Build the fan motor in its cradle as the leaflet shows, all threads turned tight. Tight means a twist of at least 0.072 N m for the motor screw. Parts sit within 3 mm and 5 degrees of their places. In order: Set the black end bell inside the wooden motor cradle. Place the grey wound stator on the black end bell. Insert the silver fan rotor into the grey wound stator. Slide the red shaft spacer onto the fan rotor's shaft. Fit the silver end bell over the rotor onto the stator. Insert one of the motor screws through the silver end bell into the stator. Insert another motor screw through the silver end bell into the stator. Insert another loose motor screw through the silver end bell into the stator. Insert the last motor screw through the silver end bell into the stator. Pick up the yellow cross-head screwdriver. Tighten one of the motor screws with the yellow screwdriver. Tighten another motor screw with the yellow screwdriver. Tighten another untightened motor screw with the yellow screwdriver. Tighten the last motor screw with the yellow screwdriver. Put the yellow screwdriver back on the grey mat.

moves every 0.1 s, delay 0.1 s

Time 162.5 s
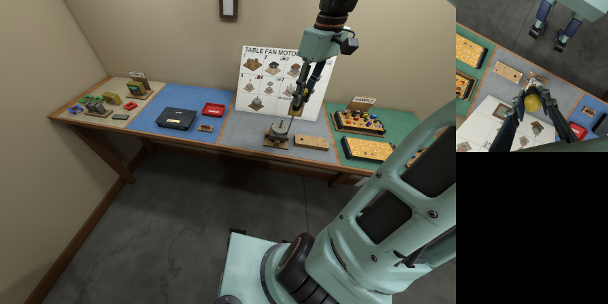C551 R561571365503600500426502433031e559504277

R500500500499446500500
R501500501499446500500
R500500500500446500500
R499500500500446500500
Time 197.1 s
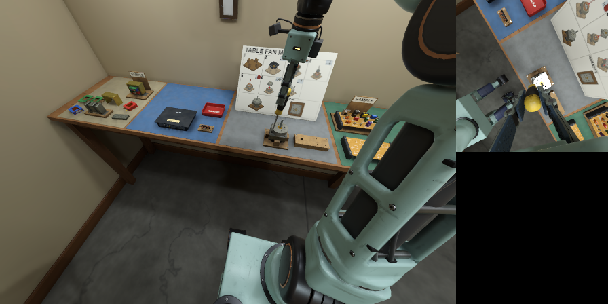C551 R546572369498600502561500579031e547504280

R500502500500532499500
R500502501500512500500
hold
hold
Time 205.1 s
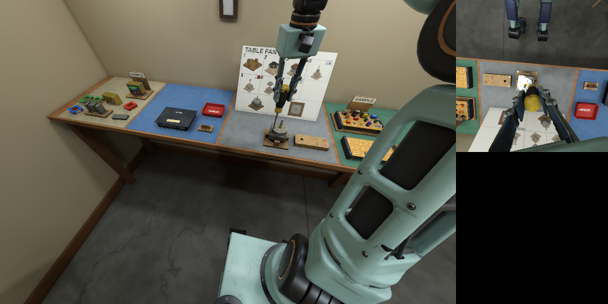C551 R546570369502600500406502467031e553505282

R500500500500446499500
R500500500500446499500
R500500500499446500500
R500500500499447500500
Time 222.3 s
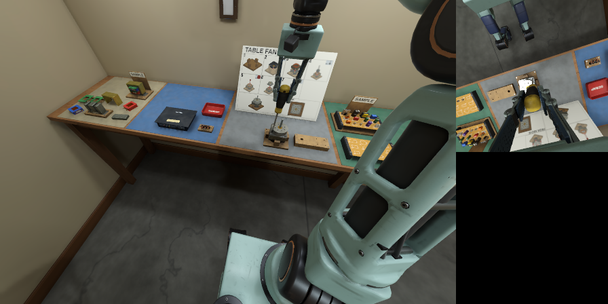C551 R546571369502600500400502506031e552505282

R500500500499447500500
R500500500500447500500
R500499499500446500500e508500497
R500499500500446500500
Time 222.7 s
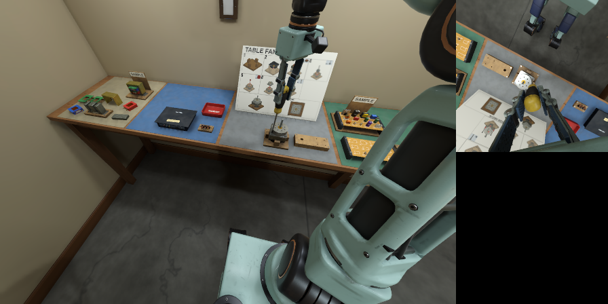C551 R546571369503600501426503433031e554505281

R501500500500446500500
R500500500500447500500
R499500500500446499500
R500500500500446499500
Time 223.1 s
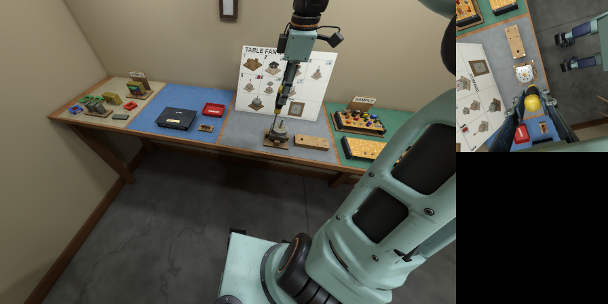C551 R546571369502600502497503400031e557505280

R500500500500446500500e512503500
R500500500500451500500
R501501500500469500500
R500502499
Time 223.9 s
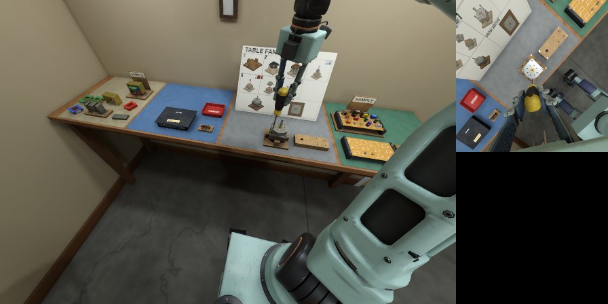C551 R546572369501600503564502424031e561506281

R500503501500554501500
R500502500501556500500
R500502500501556500500
R500502501501556500500
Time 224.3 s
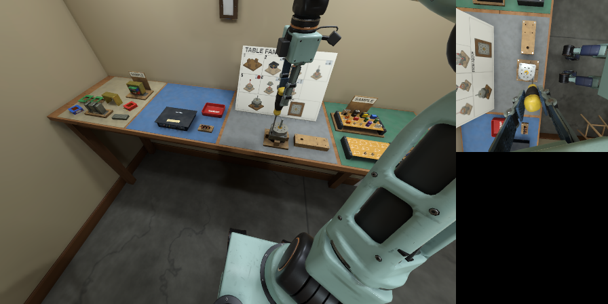C551 R546572369503600502492502400031e556505281

R500502501500556500500
R500502501501556500500
R500502500501556500500
R501502501501556500500
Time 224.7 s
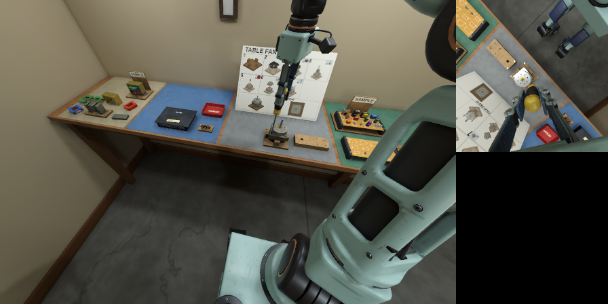C551 R546572369503600500421502438031e553505282

R501502501500556500500e498500502
R501502501501557500500
R501502500501556500500
R500502501500556499500
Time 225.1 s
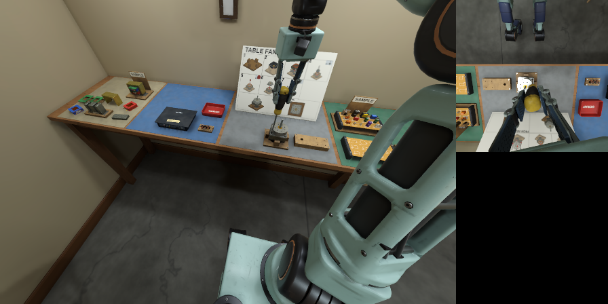C551 R546572369501600499401501517031e552505282

R500502501500556499500
R501502500500556500500
R501502500501556500500
R500502500500556499500
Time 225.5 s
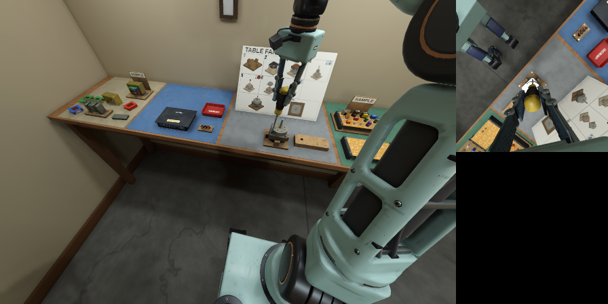C551 R546572369499600499445500583031e549504282

R500502501500556499500
R501502500500556500500
R501502500500556500500
R500502500500557500500
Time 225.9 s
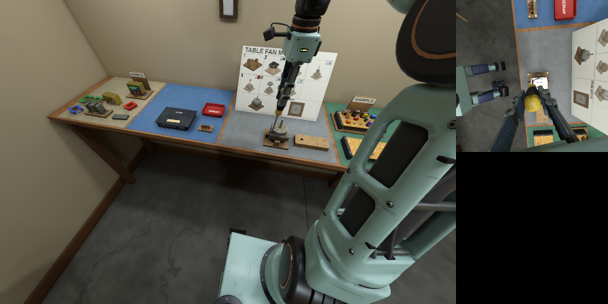C551 R546572369498600500524500597031e547504281

R500502500500556500500
R500502500500552500500e499499498
R500502500500532500500
R500502500500513500500
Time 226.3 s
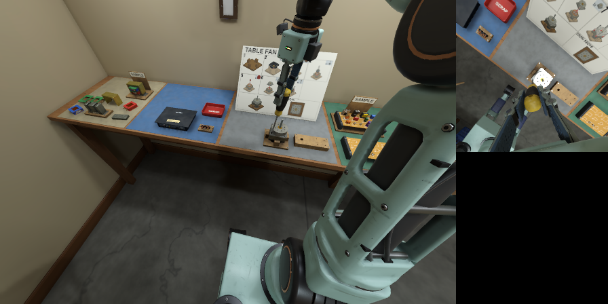C551 R546572369499600502584500554031e546504280

hold
hold
R501499500500493500500
R501496500500484500500
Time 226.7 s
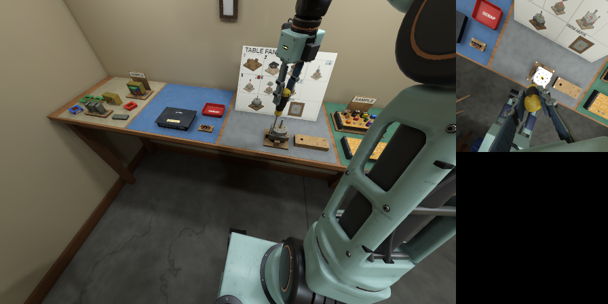C551 R546572369499600502586500551031e546504280

R500495500500469500500
R500497500500455500500
R500499500499448499500
R500500500499446499500
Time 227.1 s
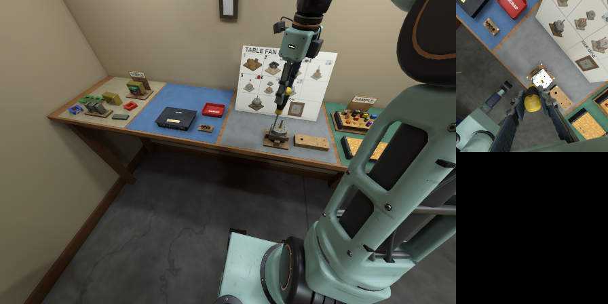C551 R546571369499600501549500587031e547504281

R499500500500447500500
R501500500500447500500
R501500500500447500500
R500500500499446500500
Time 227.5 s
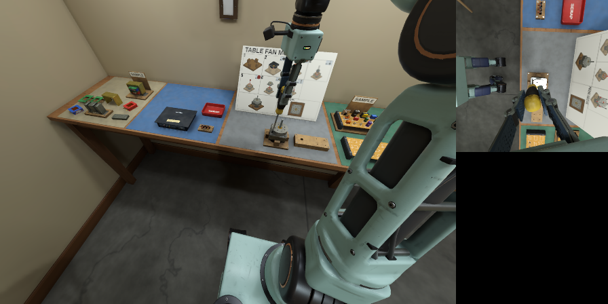C551 R546571369500600499471500596031e549504282

R500500500500446500500
R500500500500446500500e507501500
R500499500500447499500
R500500500500446499500
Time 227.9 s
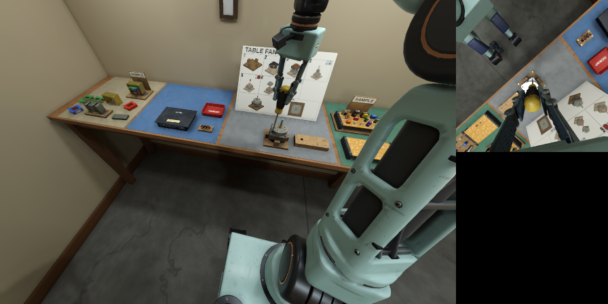C551 R546571369501600499411501545031e551505282

R499500500499446500500
R500500500499446500500
R501500500500447500500
R500500500500446500500
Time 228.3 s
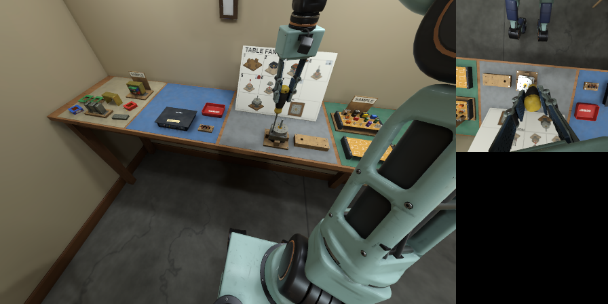C551 R546571369502600500406502467031e553505282

R500499500500446499500
R500500500500447499500e508501498
R500500500500447500500
R501500500500447500500
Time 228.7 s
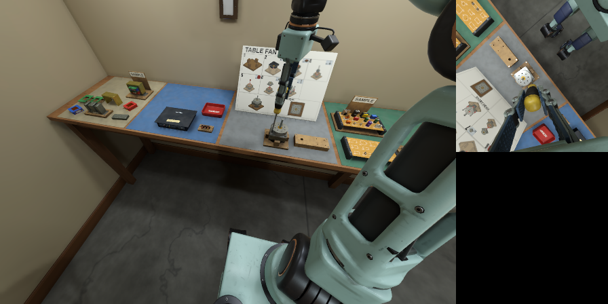C551 R546571369503600502458503409031e556505281

R500500500500446500500
R500499500500446500500
R500500500500447500500
R500500500500450500500
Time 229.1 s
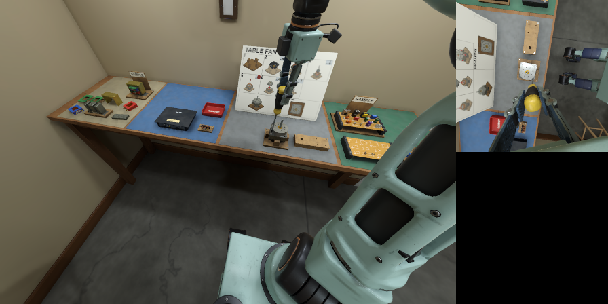C551 R546571369502600503536502407031e559505280

R500501500500468500500
R500503500
R500504499500498499500
R500504499500503500500
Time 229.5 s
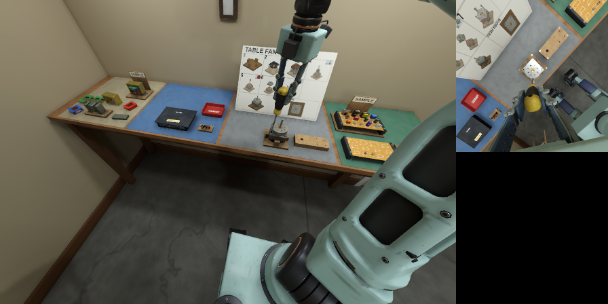C551 R546572369501600503569502427031e560506280

R500505500499522500500
R501505501499542501500
R499503501500551500500e494498501
R499502500501554500500
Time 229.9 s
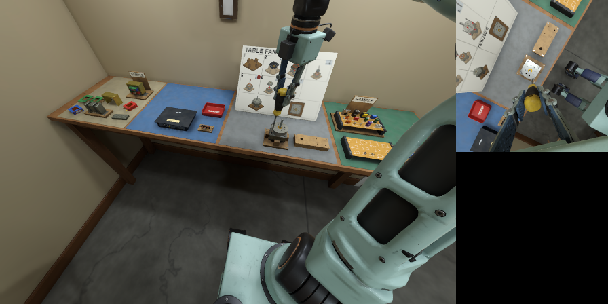C551 R547572369502600502535502406031e558505281

R500502501501554500500
R500502501501554501500
R500502501501554500500
R500502501501554500500
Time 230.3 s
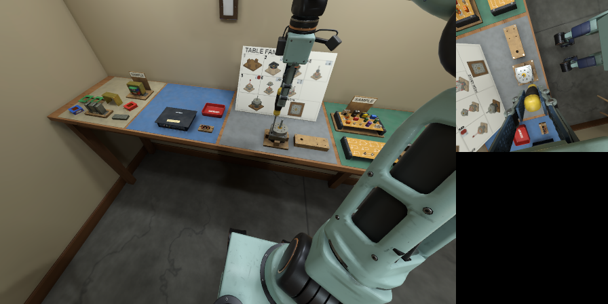C551 R546572369502600501458502409031e555505281

R500502501501554500500
R501502501501553500500
R501502501501553500500
R501502501501554500500
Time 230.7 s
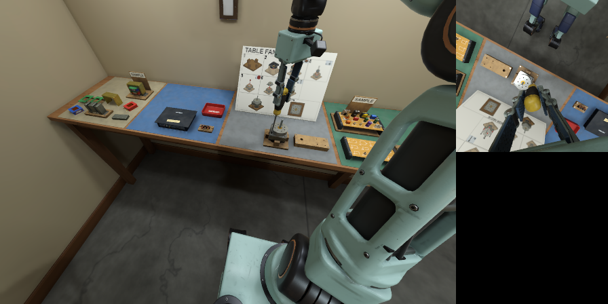C551 R546572369502600500406502467031e552505282

R500502501500554499500
R500502501500553499500
R501502500500554500500
R501502500501554500500
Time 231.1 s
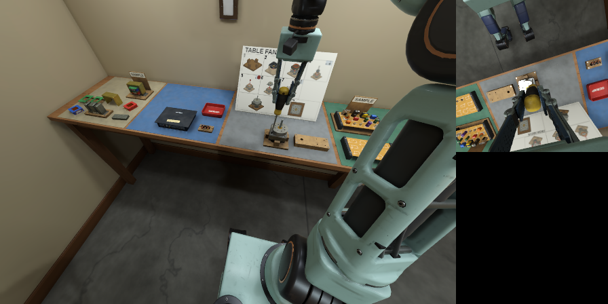C551 R546573369501600499410501543031e550505282

R500502500500554499500e498500499
R500502501500553499500
R501502500500554500500
R501502500500554500500
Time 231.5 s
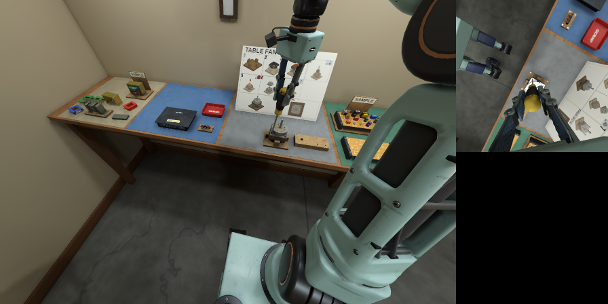C551 R546572369499600499468500595031e549504282

R500502500500554500500
R500502500500554500500
R500502500500554500500
R500502500500551500500
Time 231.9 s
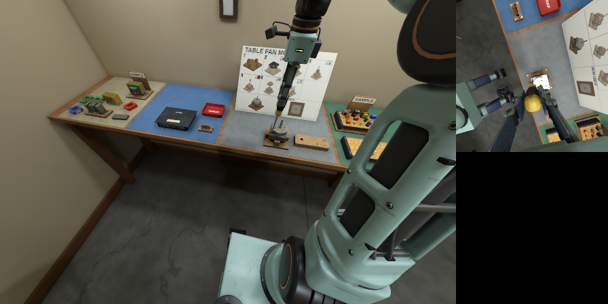C551 R546572369499600501544500590031e547504281

R500502500500533500500
hold
hold
hold
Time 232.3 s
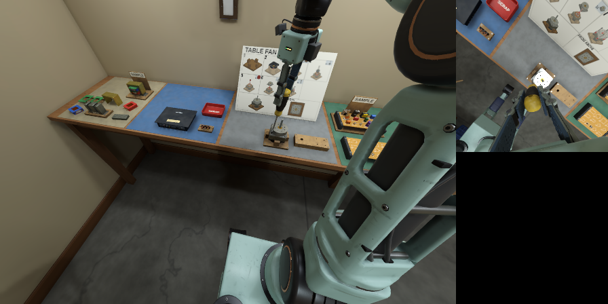C551 R546572369499600502573500568031e546504280

R501499500499496500500
R501496500499486500500
R500495500500470500500
R500496500500456500500
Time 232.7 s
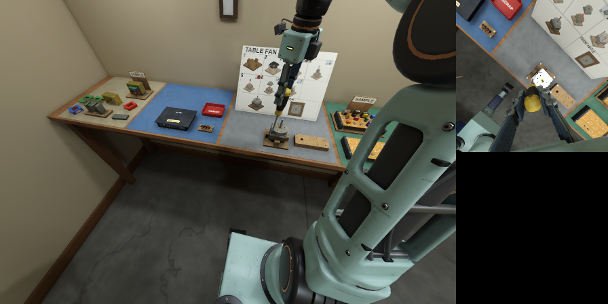C551 R546572369499600501562500578031e546504281

R500498500499449500500
R500499500499448500500
R500499500500448500500e507501501
R500498500500448500500
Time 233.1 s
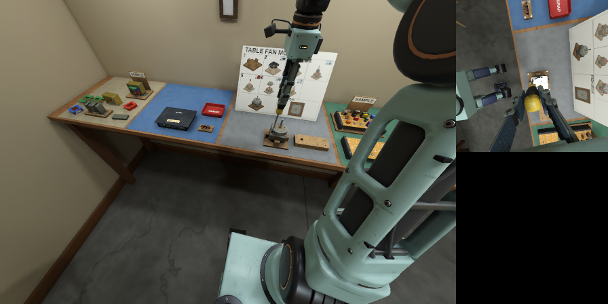C551 R546571369499600499491501600031e549504282

R500498500500448500500
R500498500500447500500
R500499500500448499500
R500499500500448499500
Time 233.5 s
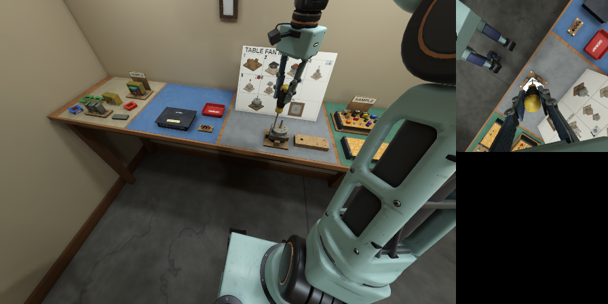C551 R546570369501600499423501564031e550505282

R500499500500449500500
R500498500499448500500
R500498500500448500500
R500499500500447500500e507501498
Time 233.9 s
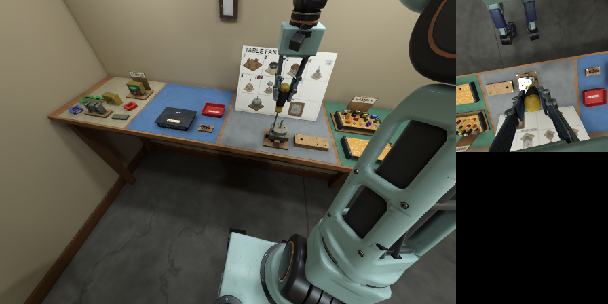C551 R546569369502600499400502492031e552505282

R501499499500448500500
R501499500500448499500
R500498500500447499500
R500498500500447499500
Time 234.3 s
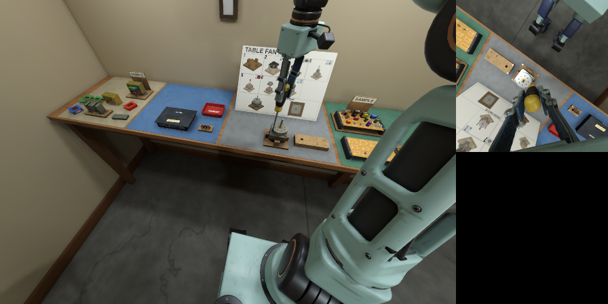C551 R546569369503600501435503424031e554505281

R500498500499448500500
R500497500499451500500
R500493502500461500500
R501489504500474500500e508503505
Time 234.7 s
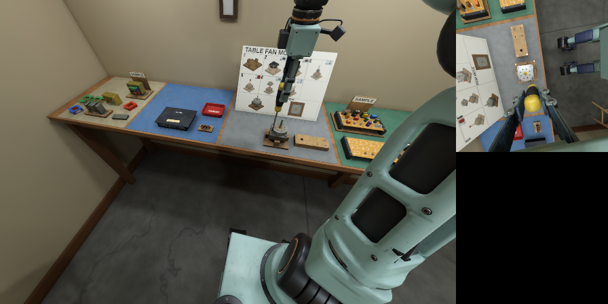C551 R546568369502600502504502400031e556505281

R503492509500481500500e510506510
R504497513500482500500e510508514
R504500515500482500500
R504500515500482500500
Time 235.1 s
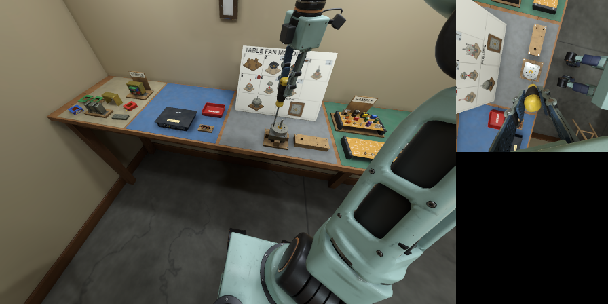C551 R548565373502600503534502406031e561509287

R504500515500482500500
R504500515500482500500
R504501515500482500500
R504502513500483500500
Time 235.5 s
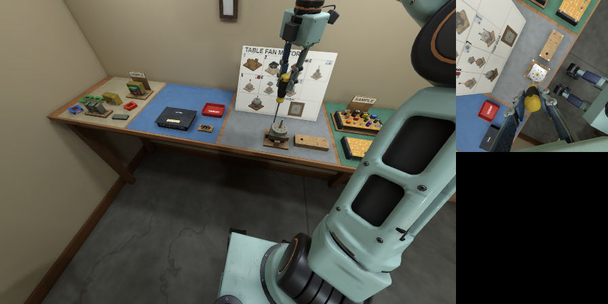C551 R549565380501600503558502419031e563513294

R502505508501489500500
R501508504501496500500
R501508501
R500507500
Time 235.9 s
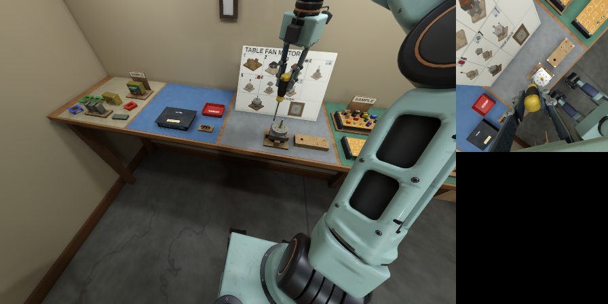C551 R550568383501600503569502427031e565515296

R500504500500500500500
R500502500
R500502500
hold
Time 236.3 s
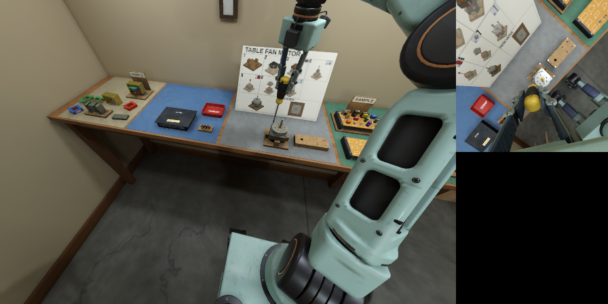C551 R550569383501600503569502428031e565515296

R500501500
hold
hold
hold
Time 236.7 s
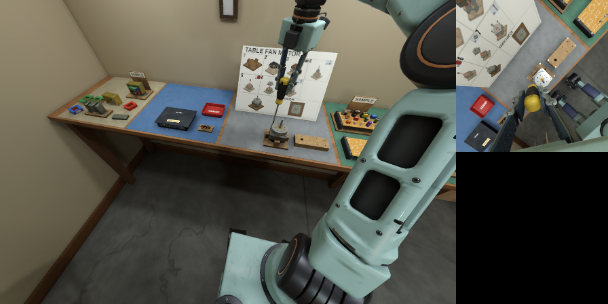C551 R550570383501600503569502427031e565515296

R500500499
R500501499500500499500
R500502500
R499503500
R500504500
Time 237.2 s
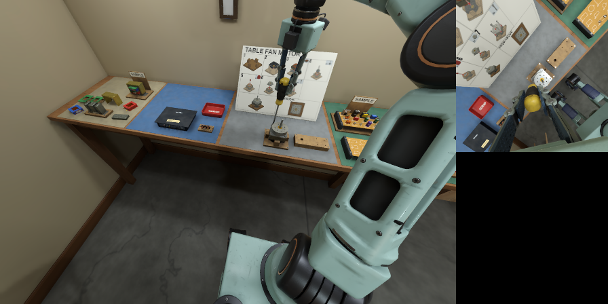C551 R550571383501600503569501427031e565514296

R500504500500504500500
R501504500500523500500
R500504500500543500500
R500503500500553500500
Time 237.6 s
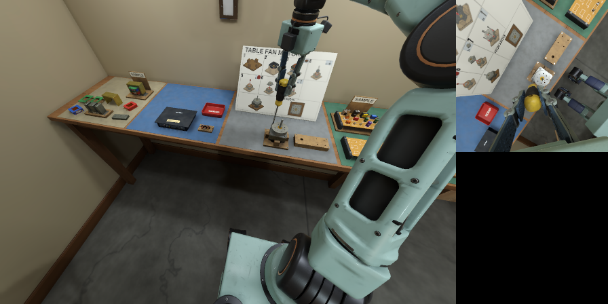C551 R550571383502600503542502409031e563514295

R500503500500555500500
R500503501500555500500
R500503501501555500500
R500503501501556500500
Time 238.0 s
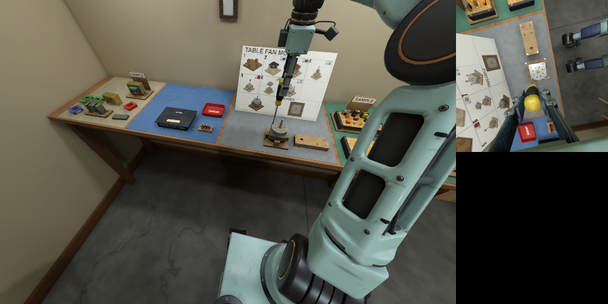C551 R550571383503600502462503408031e558512295

R500503501501556500500e494499501
R500503501501556500500
R501503501501555500500
R501503501501555500500
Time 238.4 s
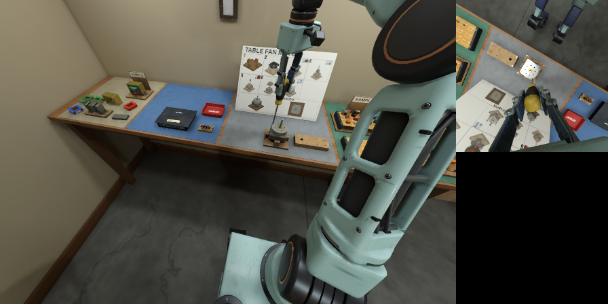C551 R550571383502600501406502465031e555512296

R501503501500556500500
R501503501501556499500
R500503500501555499500
R501503500500555499500
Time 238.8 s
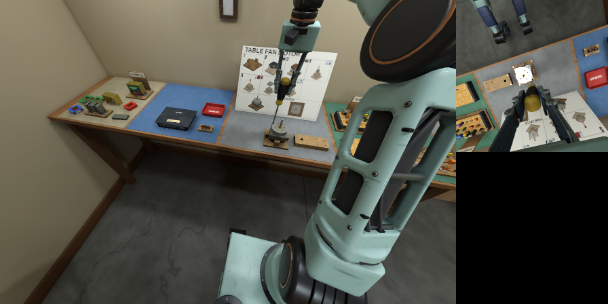C551 R550571383501600500411501546031e552512296

R501503501500555500500
R501503501500556500500
R500503500500556499500
R500503500500556499500
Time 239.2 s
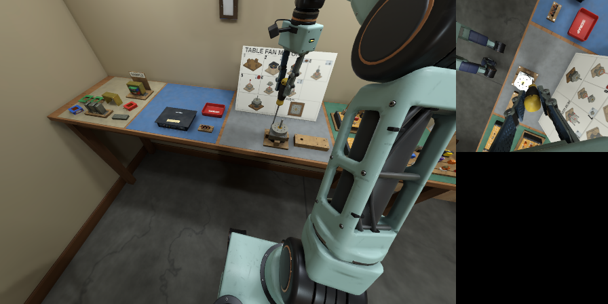C551 R550571383499600500473500596031e549511296

R501503500500556500500e497498497
R501503500500556500500
R501502500500556500500
R500502500500555500500
